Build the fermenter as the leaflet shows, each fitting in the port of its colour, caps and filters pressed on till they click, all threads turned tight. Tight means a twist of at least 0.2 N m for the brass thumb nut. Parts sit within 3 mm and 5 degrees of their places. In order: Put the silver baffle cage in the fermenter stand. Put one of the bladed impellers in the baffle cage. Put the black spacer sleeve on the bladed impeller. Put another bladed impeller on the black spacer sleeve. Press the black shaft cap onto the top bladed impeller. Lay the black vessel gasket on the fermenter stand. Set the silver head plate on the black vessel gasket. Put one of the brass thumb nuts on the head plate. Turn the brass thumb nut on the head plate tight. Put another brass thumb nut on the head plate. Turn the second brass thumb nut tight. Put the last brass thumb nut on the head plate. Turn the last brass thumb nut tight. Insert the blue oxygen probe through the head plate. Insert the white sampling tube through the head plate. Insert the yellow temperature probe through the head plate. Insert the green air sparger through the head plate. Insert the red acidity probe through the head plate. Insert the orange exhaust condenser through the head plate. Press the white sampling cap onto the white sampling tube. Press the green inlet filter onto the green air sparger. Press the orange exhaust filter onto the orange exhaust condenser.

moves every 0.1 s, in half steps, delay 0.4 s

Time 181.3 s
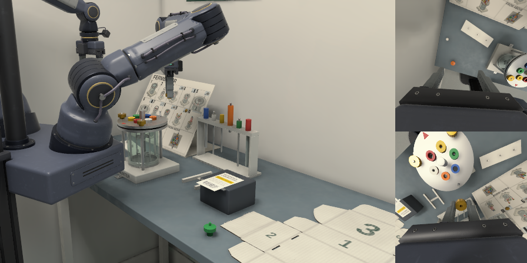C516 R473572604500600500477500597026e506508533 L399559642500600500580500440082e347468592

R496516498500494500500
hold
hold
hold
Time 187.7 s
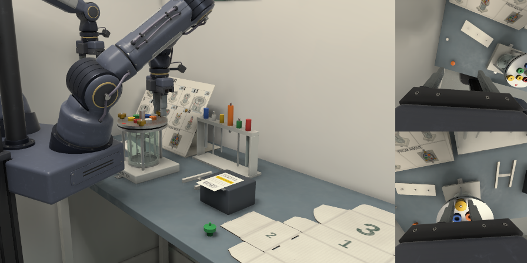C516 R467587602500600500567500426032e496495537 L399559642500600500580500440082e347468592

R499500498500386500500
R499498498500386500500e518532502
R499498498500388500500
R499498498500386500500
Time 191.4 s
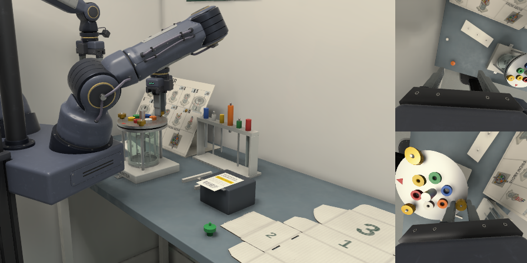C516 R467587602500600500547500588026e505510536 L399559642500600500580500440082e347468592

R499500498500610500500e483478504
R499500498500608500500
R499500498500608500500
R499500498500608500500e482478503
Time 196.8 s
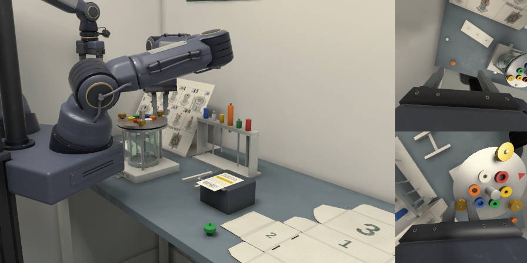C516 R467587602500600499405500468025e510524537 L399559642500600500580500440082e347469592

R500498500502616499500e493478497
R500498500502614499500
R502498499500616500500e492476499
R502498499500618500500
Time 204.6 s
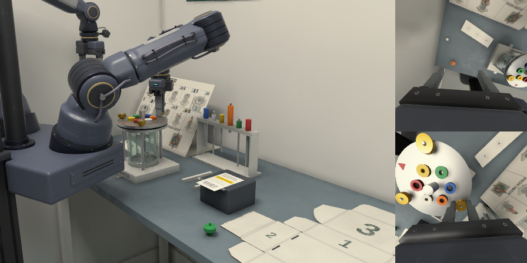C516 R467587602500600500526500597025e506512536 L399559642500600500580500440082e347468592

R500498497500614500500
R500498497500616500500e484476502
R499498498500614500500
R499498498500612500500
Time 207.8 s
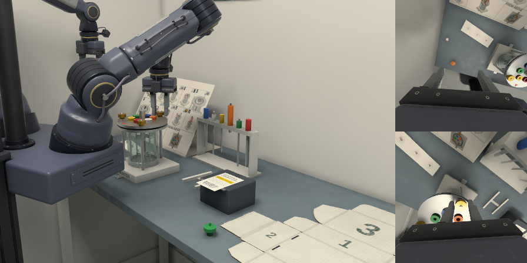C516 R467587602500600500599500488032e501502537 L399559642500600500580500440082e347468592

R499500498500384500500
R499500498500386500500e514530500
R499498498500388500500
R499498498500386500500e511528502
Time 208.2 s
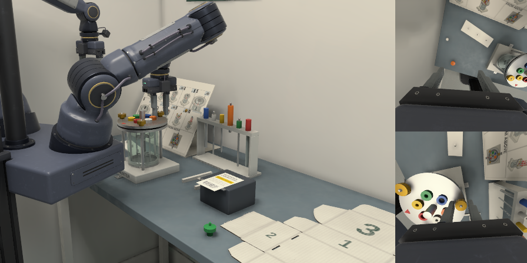C516 R467587602500600500576500564032e504508536 L399559642500600500580500440082e347468592

R499498498500386500500
R499500498500388500500e510528503
R499500498501388502500
R499498498501388502500e508526501
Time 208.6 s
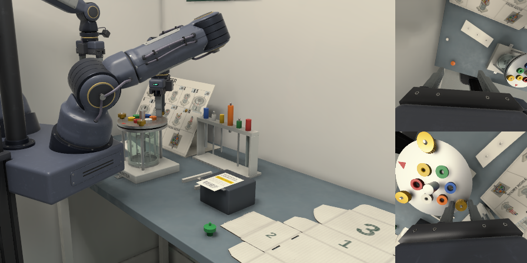C516 R467587602500600500504500600032e507514536 L399559642500600500580500440082e347468592

R499498498502386499500
R499500498502388499468e505524504
R499500498500386500500
R499498498500394500500e505524504
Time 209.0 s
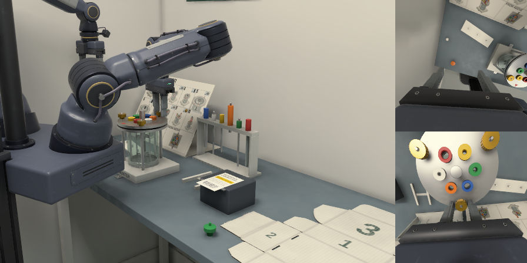C516 R467587602500600500430500571032e509519537 L399559642500600500580500440082e347468592

R499498498500430500500
hold
R499498498500496500500
hold
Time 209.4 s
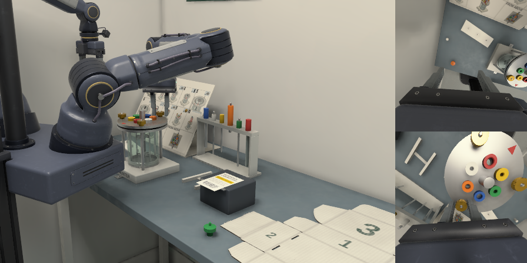C516 R467587602500600500400500497032e510524537 L399559642500600500580500440082e347468592

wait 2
R499498498500546500500
R499498498500592500500e496484498
R499498498500614500500
R499498498500612500500e494482499
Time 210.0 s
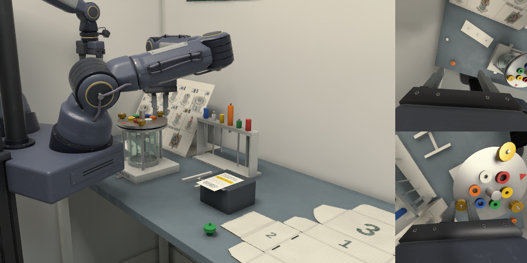C516 R467587602500600500406500467025e511526537 L399559642500600500580500440082e347468592

R500498500500612500500
R500498500500614500500e494480499
R502498499500614500500
R502498499500614500500e493478500
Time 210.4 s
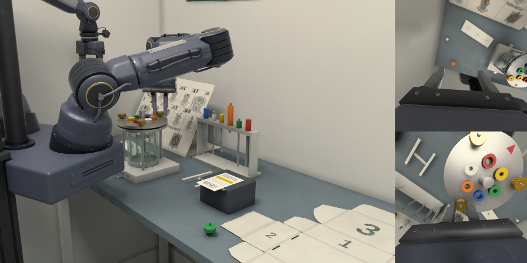C516 R467587602500600500402500519025e510522537 L399559642500600500580500440082e347468592

R502498499500614500500
R500498497499616498500e490476503
R500498497499616498500
R500498497499614498500e488476501
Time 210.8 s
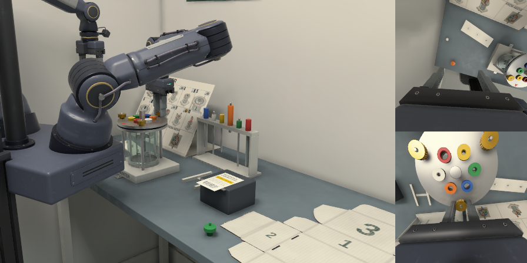C516 R467587602500600500446500584025e509518536 L399559642500600500580500440082e347468592

R500498497500614500500
R500498497500614500500e487476502
R500498497500614500500
R500498497500614500500e485476503
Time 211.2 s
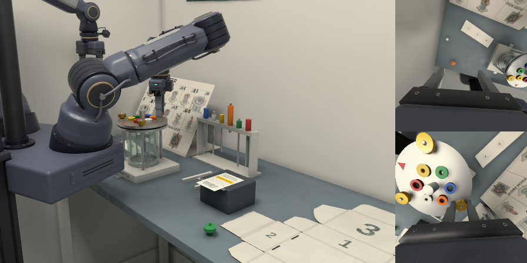C516 R467587602500600500526500597025e507512536 L399559642500600500580500440082e347468592

R500498497500614500500
R500498497500614500500
R500498497498612501500e482476506
R500498497498612501500
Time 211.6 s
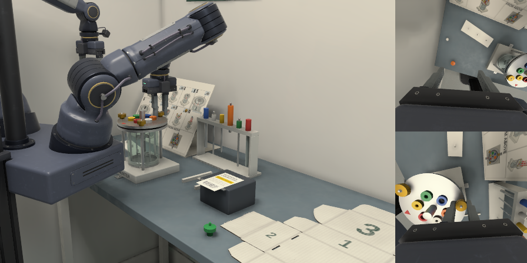C516 R467588602500600500588500548025e504507536 L399559642500600500580500440082e347468592

R500498497500614500500e481478504
R500498497499614498500
R500498497499612498500
R500498497500614500500e479476505
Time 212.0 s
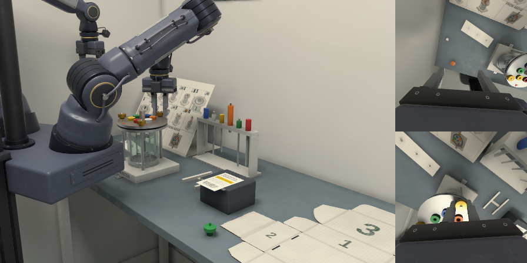C516 R467588602500600500595500468025e500501537 L399559642500600500580500440082e347468592

R499498498500612500500
R499498498500614500500e479480505
R499498498499614498500
R499498498500490500500
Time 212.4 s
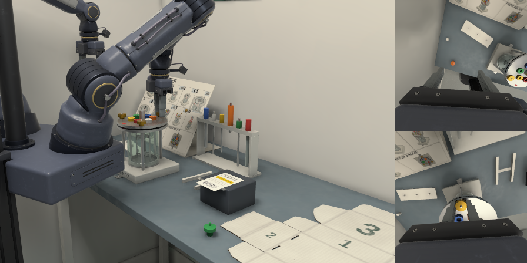C516 R467588602500600500540500408025e495495537 L399559642500600500580500440082e347469592

hold
hold
hold
hold
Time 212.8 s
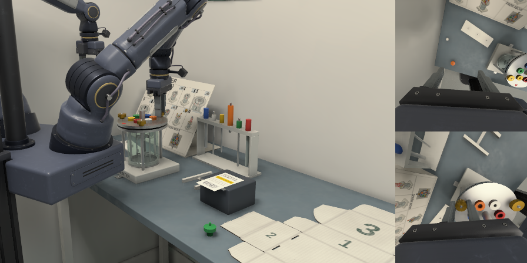C516 R467588602500600500460500408027e491490538 L399559642500600500580500440082e347469592

R499500498500510500500
R499500498500518500500
R499500498500524500500
R499500498500524500500e500500503
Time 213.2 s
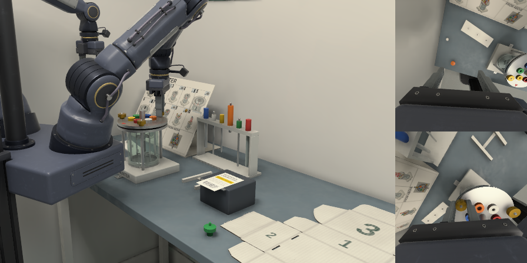C516 R467588602499600500485500401025e492491538 L399559642500600500580500440082e347468592

R499498498500516500500
hold
hold
R500498497500502500510
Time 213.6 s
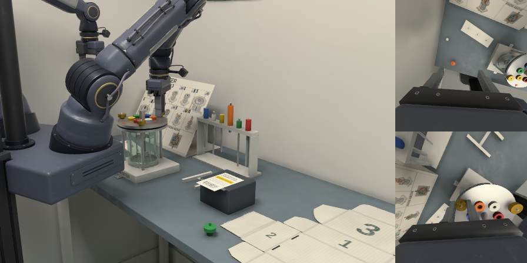C516 R467588602499600500475500403026e491491538 L399559642500600500580500440082e347468592

R500498497500502500507
hold
hold
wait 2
R497496500
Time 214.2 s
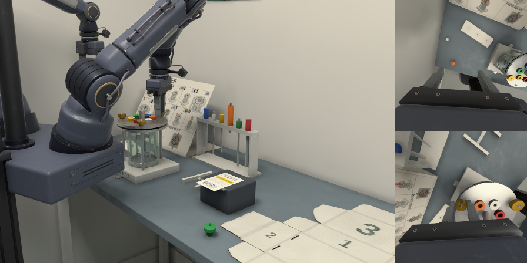C516 R467588602499600500470500404026e491491538 L399559642500600500580500440082e347468592

R497476500
R500454500500496500500
R511442505502486499500
R524444510500476497500
R546450519499470498500e511508492
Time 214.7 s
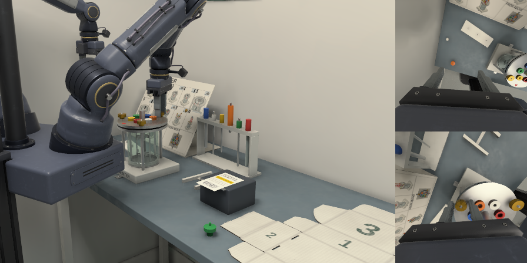C516 R467587602499600500470500405033e491491538 L399559642500600500580500440082e347468592

R564456531500466500496e520520501
R573462537500466500500e519524506
R571464535500464500500e516524513
R569470532500464500500e514526517
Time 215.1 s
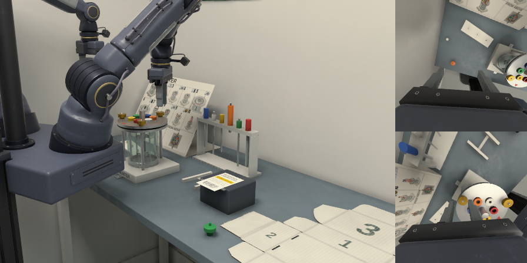C516 R469577603500600500479500402033e490487534 L399559642500600500580500440082e347468592

R566478531502464499500e514528520
R568494533500464497500e514536527
R569508535502464499500e517542534
R565528533500466500500e517546534
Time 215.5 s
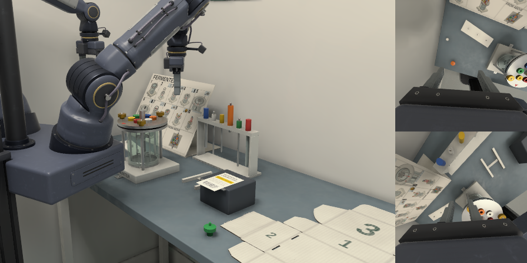C516 R483569610500600500504500400033e494492535 L399559642500600500580500440082e347468592

R556542527500470500500e515548531
R539542517502476499500e513540522
R521530509500484497500
R508518504502490499500
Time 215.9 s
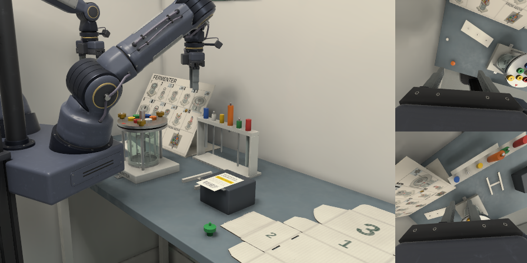C516 R498567618500600500529500404029e497499539 L399559642500600500580500440082e347468592

R501510502502494499500
R500504497
R499500498
hold
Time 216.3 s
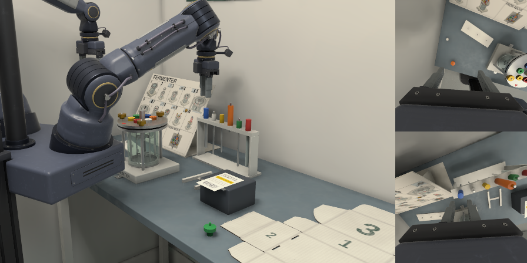C516 R507575622500600500546500411029e500506544 L399559642500600500580500440082e347468592

hold
hold
hold
R497518500
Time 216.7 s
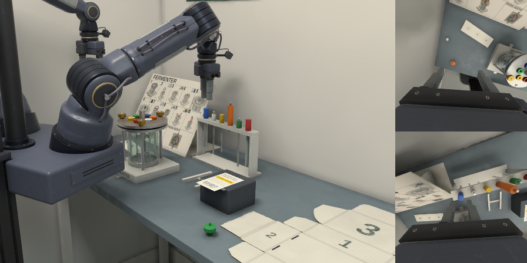C516 R508577622500600501548500412029e500507544 L399559642500600500580500440082e347468592

R497538500
R499554498
R499556498
R499550498
R499536498500500500500
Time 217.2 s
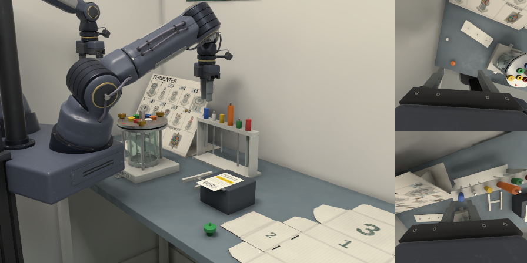C516 R507579622500600501548500412029e500508544 L399559642500600500580500440082e347468592

R499522498
R499512498
R500504497
hold
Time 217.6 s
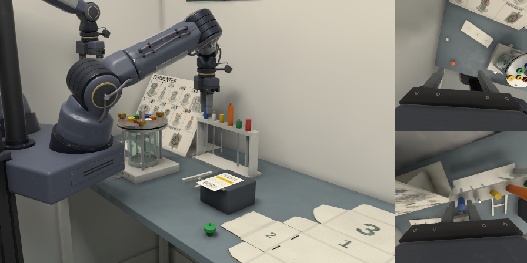C516 R507590622500600500548500412029e501512546 L399559642500600500580500440082e347468592

R499498498500500500471
hold
hold
hold
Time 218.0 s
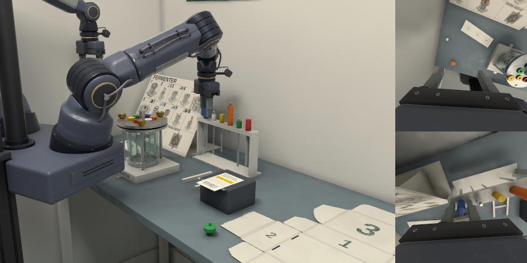C516 R508593622500600500548500412029e502513546 L399559642500600500580500440082e347468592

hold
hold
R499494498e503508500
R499474498
R499448498
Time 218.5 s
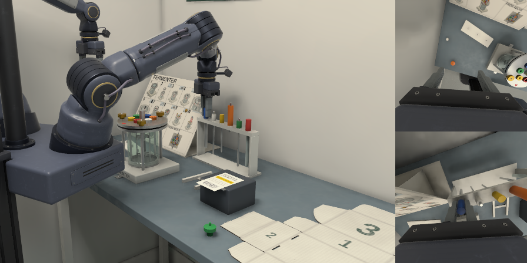C516 R508593622500600500548500412018e502514547 L399559642500600500580500440082e347468592

R497416500
R496396498
R499388498e483464497
R499390498500498500500e483470500
R495402496500492500500
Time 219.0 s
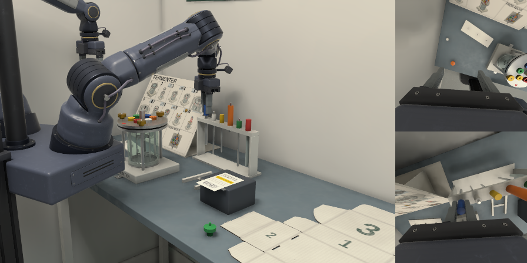C516 R508588622500600500548500412018e502512546 L399559642500600500580500440082e347469592

R487414495500486500500
R468432483499478498500
R447452474499470498500
R426460464500466500500
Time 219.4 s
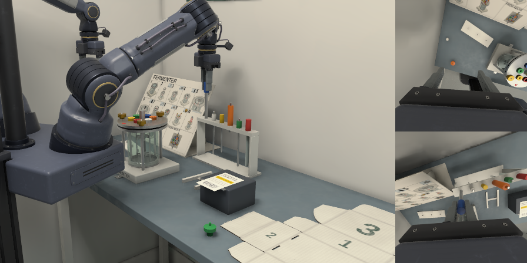C516 R508566622500600500548500412018e498504544 L399559642500600500580500440082e347468592

R418462460500464500500e495468465
R417466459498462501500
R416470461498462501500
R420476463500462503500
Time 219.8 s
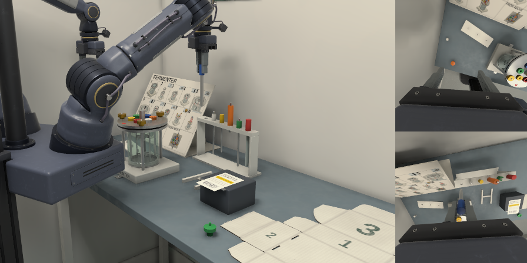C516 R502551620501600500561500421018e494497541 L399559642500600500580500440082e347468592

R423482464501462502500
R423496461500464500500
R415510460500466500500e494490485
R419528462500466500500e501500492
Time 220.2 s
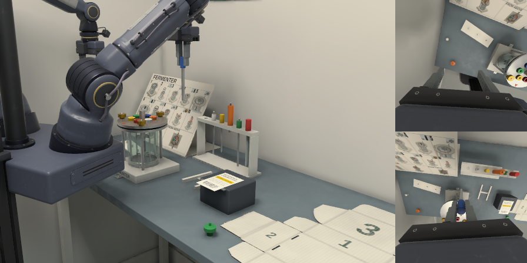C516 R485545612501600500580500440018e492490534 L399559642500600500580500440082e347468592

R430540467500468500500
R450538474498474501500
R468530483498482501500
R484520492500490500500
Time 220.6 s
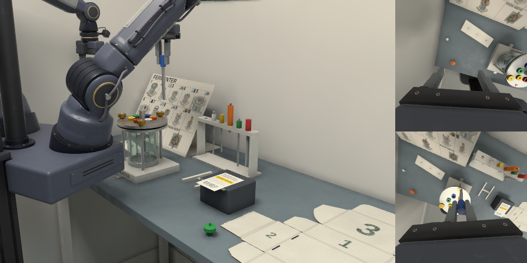C516 R468544604500600500593500464018e490485529 L399559642500600500580500440082e347468592

R493512497501494502500
hold
hold
hold
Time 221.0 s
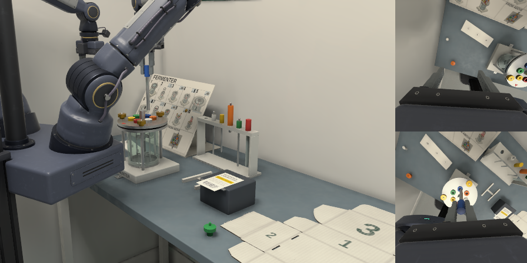C516 R456552599500600500598500482018e491486529 L399559642500600500580500440082e347468592

R500500497
R502502499502500499500
R500502500
hold
R499502498
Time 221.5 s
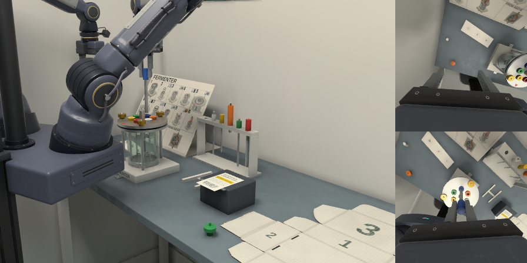C516 R456553599500600500599500485018e491486529 L399559642500600500580500440082e347468592

R499506498
R499508498
R499510498
R499510498
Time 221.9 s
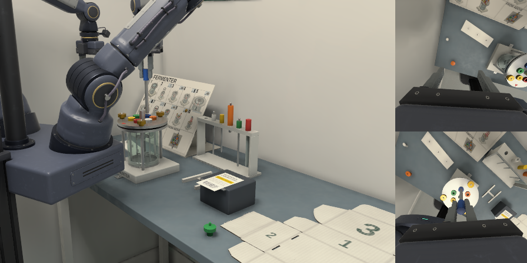C516 R456554599500600501599500485018e491486529 L399559642500600500580500440082e347468592

R499510496
R499508498502500499500
R499508498
R499506498
